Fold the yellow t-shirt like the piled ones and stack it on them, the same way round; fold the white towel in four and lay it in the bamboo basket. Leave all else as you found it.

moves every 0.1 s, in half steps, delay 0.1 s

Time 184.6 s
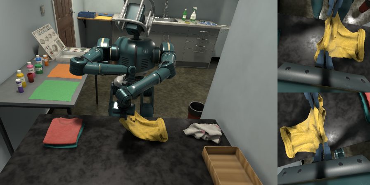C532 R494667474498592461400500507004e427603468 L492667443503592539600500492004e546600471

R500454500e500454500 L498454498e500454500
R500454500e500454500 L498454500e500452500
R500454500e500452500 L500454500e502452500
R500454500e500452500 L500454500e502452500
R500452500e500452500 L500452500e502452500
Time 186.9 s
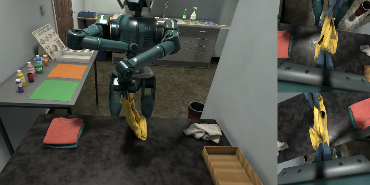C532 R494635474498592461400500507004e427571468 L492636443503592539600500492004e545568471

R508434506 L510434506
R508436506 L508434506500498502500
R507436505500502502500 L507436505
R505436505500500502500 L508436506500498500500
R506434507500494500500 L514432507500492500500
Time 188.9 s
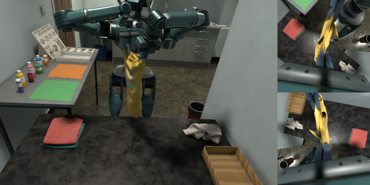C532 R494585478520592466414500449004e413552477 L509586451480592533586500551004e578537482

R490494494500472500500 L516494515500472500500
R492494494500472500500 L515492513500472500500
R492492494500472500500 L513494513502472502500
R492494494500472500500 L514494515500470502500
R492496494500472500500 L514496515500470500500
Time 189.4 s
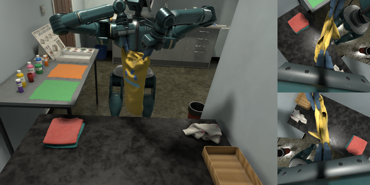C532 R491583476528592472429500429004e407557478 L513584454472592528571500571004e587534487

R494498493500470500500 L512496516500472500500
R494498491500470500500 L510498516502472500500e525484529
R496498491500472500500 L510498518500472500500
R494496491500472500500 L510498518500472500500
R494496491500472500500 L510498516500472500500
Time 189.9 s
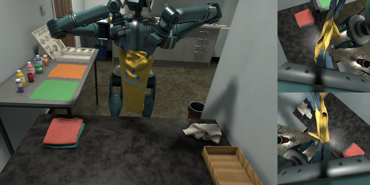C532 R489582474534592481452500412004e402563480 L517583459465592518547500588004e597530496

R496498491500474500500 L507500515500474500500
R498500490500476500500 L506500515500476500500
R498500492500478500500 L503500514500478500500
R498500492500478500500 L503498514500478500500
R498500490500478500500 L505500513500478500500
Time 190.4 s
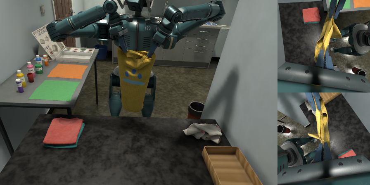C532 R489582472538592489471500404004e401566480 L518583463462592511528501596004e601529501

R498500490500478500500 L505500513500478500500
R500500490500476500500 L504500516502476500500e508484525
R500500490500476500500 L502500516500476500500e506482527
R498500490500476500500 L499500515500476500500e506486525
R498500492498478500500 L501500514500478500500e505488521
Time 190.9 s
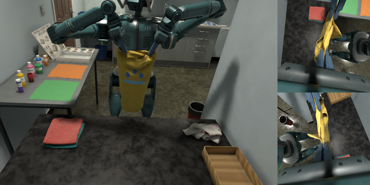C532 R488582469539592497492500400004e402569479 L519583467461592503508500600004e603525507

R501500494498486500500 L500500508500486502500e503492514
hold
L500500500
hold
hold
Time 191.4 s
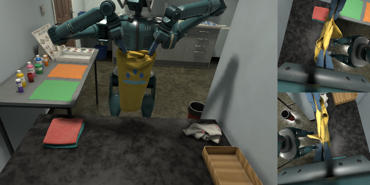C532 R488582468539592500502499400004e403570478 L519583468460592499497500600004e604524510

hold
R500498500
hold
R500498500
hold
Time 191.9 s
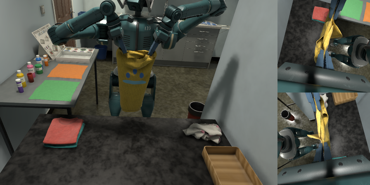C532 R488582468539592500502499400004e403570478 L519583469460592499497500600004e604524510

hold
hold
hold
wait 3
R498502517504500501500 L500502516504500499500
R497504533506500501500 L499504533506500499500
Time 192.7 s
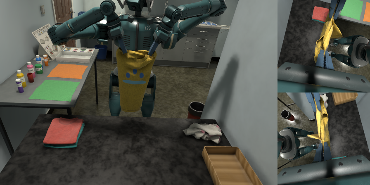C532 R488582468539592501502500400004e403570478 L519583469460592499497500600004e604524510

R497504542508498500500 L499504541506500501500
R500504543508498500500 L499504541506498501500
R499506541508500500500 L499506541508500500500
R499506539508500500500 L499506541508500500500
R499504539508500500500 L499504539508500500500
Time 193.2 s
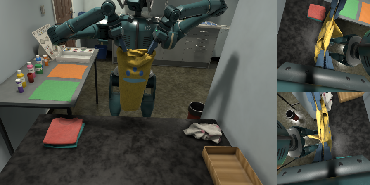C532 R488583479539592507502507400004e401570479 L519584479460592505497494600004e607524513

R498504537506500501500 L498504537508500500500e503496512
R499502525504500501500 L499502525
hold
R500500500 L500500500
hold
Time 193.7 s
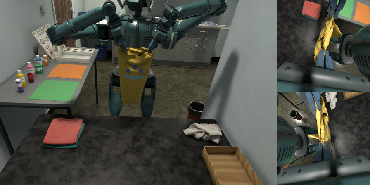C532 R487584485539592511502511401004e401570480 L519585486460591509497489599004e607524514

hold
hold
hold
hold
R500502500 L500502500
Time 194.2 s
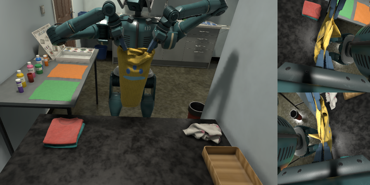C532 R487584485539592511502511401004e401570480 L519585486460591509497489599004e607524514

R500510500e497504503 L500510500e500510500
R500524500e497520503 L500524500e500526500
R500538500e498538500 L500540500e500540500
R500550500e498550500 L500550500e502546498
R500554500e498550500 L500554500e502546498
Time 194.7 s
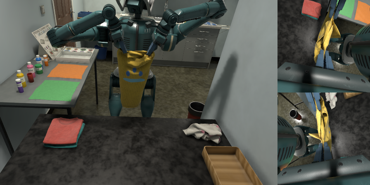C532 R487590485539592511502511401004e400577480 L519592486460591509498489599004e607531514

R500550500e498546500 L500550500e500544498
R500544500e500542500 L500542500e500542500
R500542500e500542500 L500540500e500542500
R500542500e500542500 L500542500e500542500
R500540500e500542500 L500540500e500542502
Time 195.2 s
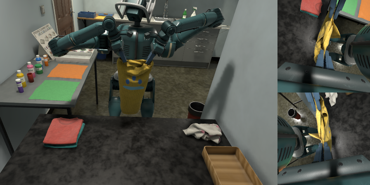C532 R487603485539592511502511401004e400589480 L519604486460591509498489599004e607542514

R500540500e502542500 L500540500e500542502
R500534502e502540500 L500536500e500542502
R500524502e504530499 L500524500e501534504
hold
hold
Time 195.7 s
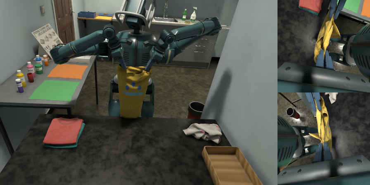C532 R487611485539592511502511401004e400597480 L519612486460591509497489599004e607551514

L500500500
hold
hold
hold
hold
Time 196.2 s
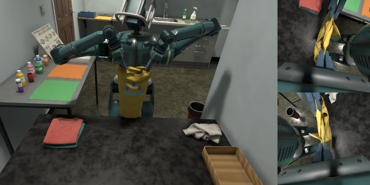C532 R488611485539592511502511401004e401597480 L519612486460591509497489599004e607551514

hold
hold
hold
hold
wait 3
R499500480 L502500481
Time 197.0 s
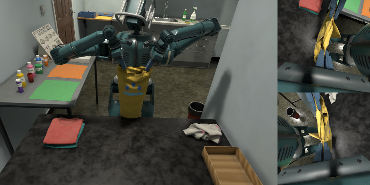C532 R488612485539592511502511401004e401597480 L519612486460591509497489599004e607551514

R499502461498498500500 L502502463498500498500
R501504452 L501502452
R502502454496500499500 L501502452496498499500
R502502454496500499500 L502502454
R501506452 L502506454
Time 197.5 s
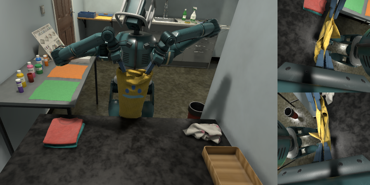C532 R488612474539592509503508400004e402599479 L519613475461592506497492600004e605552509

R503508452498500500500 L501508452498500500500e485504479
R503508452496500499500 L501508451496500501500e485502481
R501512451 L501510451496500499500e485504479
R501516449496500499500 L501514449496500499500e486508476
R502516446494500501500 L502518446494500499500e486510474
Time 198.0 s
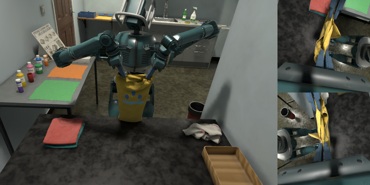C532 R488615461539592507503506400004e404601477 L519616462461592504497494600004e601554503

R502516446494500499500 L502518446e486512476
R503522448494500499500 L502522446494498501500e486514474
R503526448 L502526446e486516474
R503526448496500499500 L503526448494500499500
R503528450494500499500 L501528451494500499500
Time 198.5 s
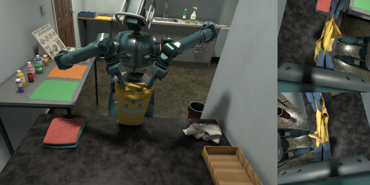C532 R488621447539592503503502400004e407603476 L520622448461592500497499600004e597558497

R501530451494500499500 L501530451494500499500
R501534452494500499500 L501534452
R501536452 L501536452496498501500
R503536452494500501500 L501536452494498499500
R504536454494500499500 L502538454494500499500
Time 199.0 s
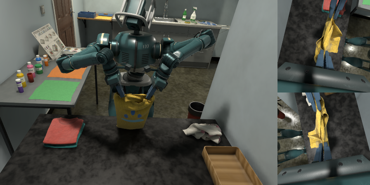C532 R488630435539592499503498400004e409606475 L520630436461592497497502600004e594562491

R501538459494500499500 L503540458494500499500
R501540459494500499500 L503542458
R501542461 L501540461494500501500e485522479
R502542463496500499500 L502542463494500499500
R502546465494500499500 L502544465494498499500
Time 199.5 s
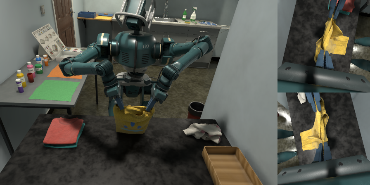C532 R489640424539592495503494400004e412610474 L520641425461592493498507600004e590569484

R503546467494500499500 L500548465494500499500
R501546467494500499500 L501546467
R500544471 L502544471496500501500
R501542475494500501500 L501540475494498499500
R501540477494500499500 L501540477494498499500
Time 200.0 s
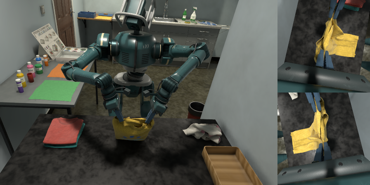C532 R489652416539591491503489401004e415615473 L521653417461592489498511599004e587577479

R502538481496500499500 L501538479494500499500
R501522487 L501526487
R501508496498500500500
hold
hold
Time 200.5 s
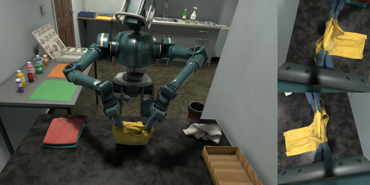C532 R489659413539591488503486401004e417618473 L521659414462591486498514599004e585582477

hold
hold
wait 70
R499480506 L499480506
R499462513502500500500 L498460511502500502500
R499450515 L499450515504500501500e503468512
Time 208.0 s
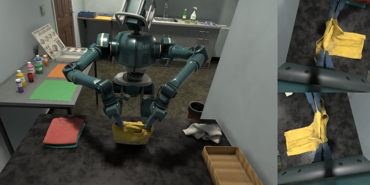C532 R489656414539591488503486401004e416618473 L521657415462591486497514599004e586581478

R499452515504500501500 L499452515e503468512
R499452515504500501500 L499452515504500499500
R500454516 L500452516
R500452518502500500500 L500452518502500502500
R499450523504500499500 L499450523502500502500
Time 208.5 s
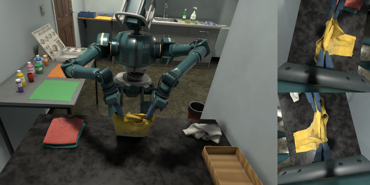C532 R489644418539592491503489401004e415612473 L520644419462592489498511599004e587573481

R499448523504500501500 L499450525504500501500
R499450525504500501500 L499448525504500499500
R499450525 L499448523504500499500
R498450525502498502500 L498450525
R498450527504498501500 L498452527504500501500e505472521
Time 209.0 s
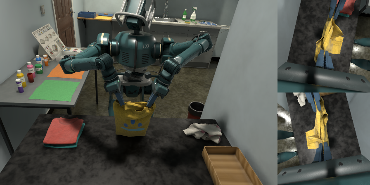C532 R489629425539592494503492400004e414605473 L520629425461592492498508600004e590565486

R498452529 L499452531
R499454531504500499500 L499452531504500499500
R499454533 L499452533504500499500
R499454533504500501500 L499454533
R499454533 L499454531502500502500
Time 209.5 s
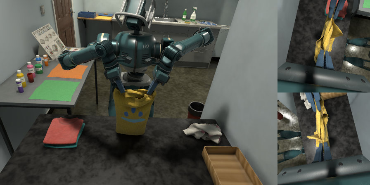C532 R489617432539592496503495400004e413601473 L520618433462592495497505600004e592560491

R501456531504500499500 L499456531504500501500
R498460529504500499500 L498460529
R498462527 L498462527504500499500
R498460527502500502500 L498460527504500499500
R500460527504500501500 L498460529e501480520
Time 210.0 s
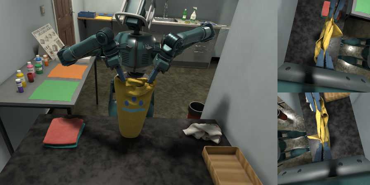C532 R488605440539592499502498400004e413594473 L520606441461592497497502600004e594555497

R500462529 L498462529504500501500e502480520
R498458529e495466507 L500458529
R498456529e491456512 L500454529
R499454531e494458512 L499452531
R495456530502498500500e491460514 L495456530
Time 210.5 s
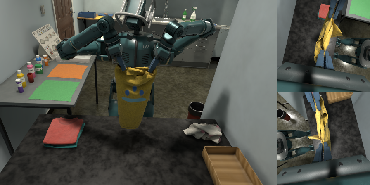C532 R488594448539592500502499400004e412585475 L520594449461592499497500600004e595550502

R474466522502496500500e476464522 L475466524500496500500
R452476515500494500500e466484522 L452478521500494500500
R439482512500494500500e462494523 L439482520500494500500
R439484510500492500500e458488530 L438484518500494500500
R442488505500492502500e462488529 L441488511500492500500
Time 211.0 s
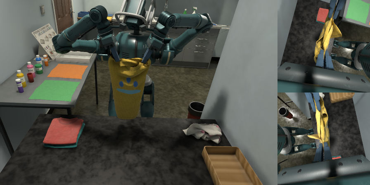C532 R477587452539592502507500400004e403580482 L508588455461592497493500600004e588544504

R442494499500494502500e465492528 L440494506500492500500
R441498493502494500500e465496528 L439498502500494500500
R441496493500494500500e469498526 L441498501500494500500
R441496495500494500500e473494525 L441496501500494502500
R443498494500494500500e473494527 L441496501498494502500
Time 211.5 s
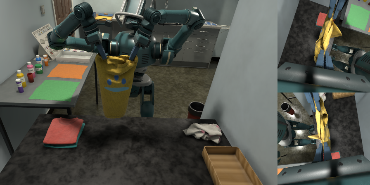C532 R463586452539592505512500401004e396579488 L494587456462592495488500599004e578541502

R441496495500494500500e477496524 L441498501500494500500
R441496495500494502500e477496526 L441498501500494500500
R442498497500494502500e479496525 L441498503500494500500
R447498500500492500500e481496523 L444498507500492500500
R445498500500492500500e481500523 L445498509500492500500
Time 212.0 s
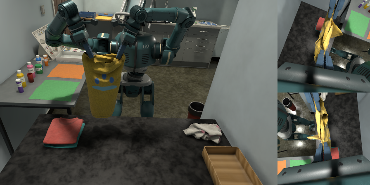C532 R448585451538592507518500402004e389577495 L478586456462592493483500598004e564540501

R445498500500494500500e481496525 L443498509498494500500
R445500500500494500500e481494527 L443498509498494502500
R447498502500492500500e485494524 L445498509500492502500
R447498502500492502500e487490525 L445498509500492500500
R449498499500494502500e489486525 L448500508500494500500
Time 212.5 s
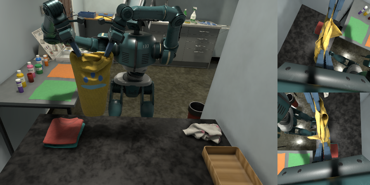C532 R433584451538592510524500403004e385576501 L464586459462592491476500597004e551540501

R465498500e492490520 L466500504
R488500501 L488500501
hold
hold
hold
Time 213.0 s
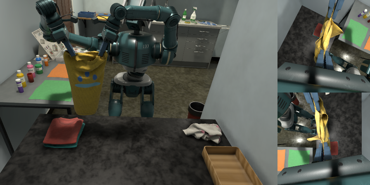C532 R428584451537592510526500403004e383574504 L458585460462592490474500597004e544540502

hold
hold
hold
B500499498
R500500500500500498500 B501494492
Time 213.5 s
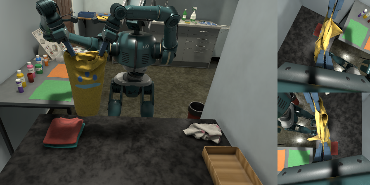C532 R427584451537592510526500403004e383574504 L458585460462592490474500597004e544540502

B502486482
B502477472
L494502499500498498500 B502471464
L496500501 B503469461
B503471463
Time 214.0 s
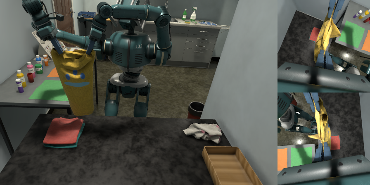C532 R405585459539592506515500401004e366575516 L436586463462592493484500599004e526540497

B502475468
B502481476
B501489486
hold
hold
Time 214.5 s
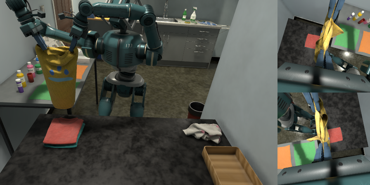C532 R389585465540592503508500400004e355575525 L420586468462592496491500600004e513540494

hold
hold
hold
hold
hold
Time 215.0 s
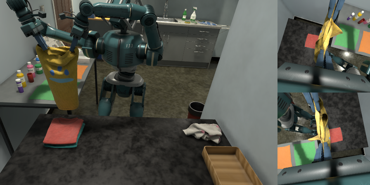C532 R390584465539592503508500400004e355575525 L421585468461592496491500600004e513540494

hold
hold
hold
hold
hold
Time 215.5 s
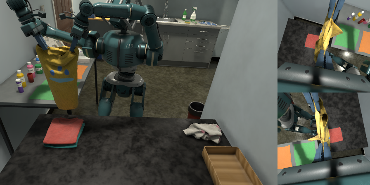C532 R390584465539592503508500400004e355575525 L421585468461592496491500600004e513540494

hold
hold
hold
hold
hold
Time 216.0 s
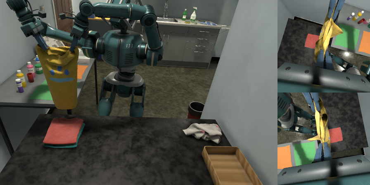C532 R390584465539592503508500400004e355575525 L421585468461592496491500600004e513540494

hold
hold
hold
hold
hold
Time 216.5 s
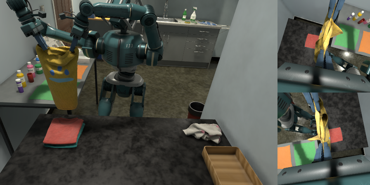C532 R390584465539592503508500400004e355575525 L421585468461592496491500600004e513540494

hold
hold
hold
hold
hold
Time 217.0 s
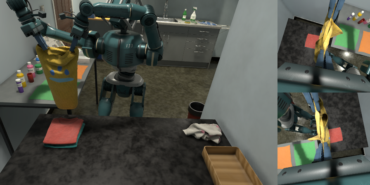C532 R390584465539592503508500400004e355575525 L421585468461592496491500600004e513540494

hold
hold
hold
R500520508 L500520508
R500540516 L499540515500502500500
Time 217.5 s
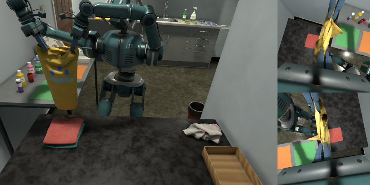C532 R390586465539592503508500400004e355575526 L421587468461592496491500600004e513540494

R499550521 L500548518
R500548518 L500546516
R500542510 L500542510
R499536504 L501536504
R500534500 L500534500
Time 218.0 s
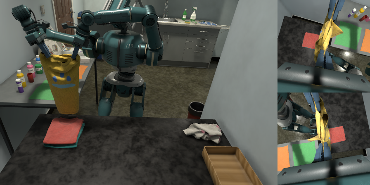C532 R390597469539592503508500400004e351581531 L421597471461592496492501600004e514540493

R501530496 L499530496
R502522481498500500500 L502522481498500500500
R502512465494500499500 L504512464494500499500
R504506454492500500500 L504506454494500499500
R503506452492500500500 L503508452494500499500e494508491
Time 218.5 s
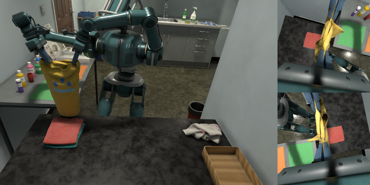C532 R390603463539592500508497400004e351583529 L421603465462592494492503600004e514543490

R503514450492502500500 L505514450492500500500
R504520448492502500500e510496479 L504518448490500500500
R506522447489500498500e510498479 L504522448490500500500
R504522448489500498500e510500479 L504524448489500498500
R503524452490500500500 L503524452489500498500
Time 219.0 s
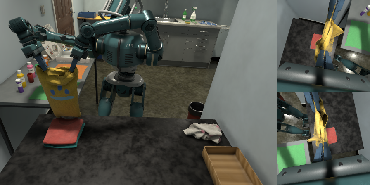C532 R391608449540591493508489401004e354583522 L422609452462592487492511599004e513546487

R502524456490500500500 L503524458492500500500
R503524460492500500500 L503524460492500500500
R504524462492500500500 L503524460492500500500
R503526460491500498500 L503524460492500500500
R505524460491500498500 L503524460492500500500
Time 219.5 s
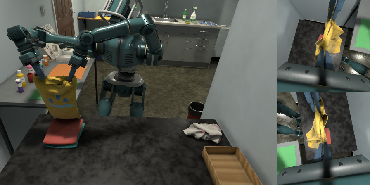C532 R392614440540591487508482402004e355584518 L423614442462591481493518598004e511550484

R504526462492500500500 L504526462490500500500
R504528464492500500500 L504528464491500498500
R502530465492500500500 L504530464491500498500e496524481
R502530463492500500500 L502530463492498500500e499526478
R504530462489500498500 L504530462492498500500e501526477
